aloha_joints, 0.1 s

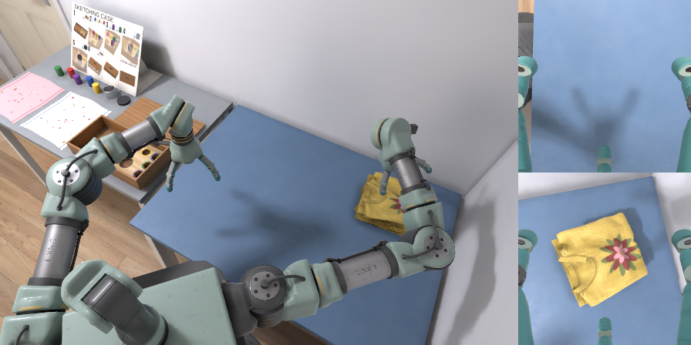R joints 86 97 -67 94 -162 126 -53, 302 -744 215, 6 -48 -88, -100 1 -8, 142, tips 0 -82 147, 71 41 147, -71 41 146. L joints 104 -12 -90 58 -115 116 31, 501 -146 199, 0 0 -100, 100 -3 0, 142, tips 0 82 146, 71 -41 146, -71 -41 146. Torso joints 299. Base. Camera -152 -132 1016, 57 -20 -79, -32 -95 1
[1.819, -0.214, -1.575, 1.019, -2.008, 2.021, 0.537, 1.00, 0.000, 0.082, 0.146, 0.071, -0.041, 0.146, -0.071, -0.041, 0.146, 1.493, 1.699, -1.171, 1.637, -2.821, 2.197, -0.928, 1.00, 0.000, -0.082, 0.147, 0.071, 0.041, 0.147, -0.071, 0.041, 0.146, 0.299, 0.000, 0.000, 0.000]

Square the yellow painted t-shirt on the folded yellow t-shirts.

[1.819, -0.214, -1.575, 1.019, -2.008, 2.021, 0.537, 1.00, 0.000, 0.082, 0.146, 0.071, -0.041, 0.147, -0.071, -0.041, 0.146, 1.471, 1.695, -1.143, 1.725, -2.836, 2.275, -0.930, 1.00, 0.000, -0.082, 0.147, 0.071, 0.041, 0.147, -0.070, 0.041, 0.146, 0.299, 0.000, 0.000, 0.000]
